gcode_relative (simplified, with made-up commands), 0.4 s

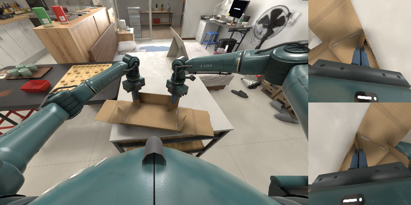R 505 -112 77, -10 2 -100, -83 -56 7, 2. L 538 107 75, -9 1 -100, 65 -75 -7, 2. Base. Head 0 48. Camera 108 0 505, 67 0 -74, 0 -100 0

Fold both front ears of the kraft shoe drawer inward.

T1 G91 G1 X-1.7 Y-1.0 Z0.0 A0.5 B-0.1 C3.1 S13.8
T2 G91 G1 X-1.8 Y1.8 Z-0.1 A0.0 B-0.2 C-3.3 S13.8
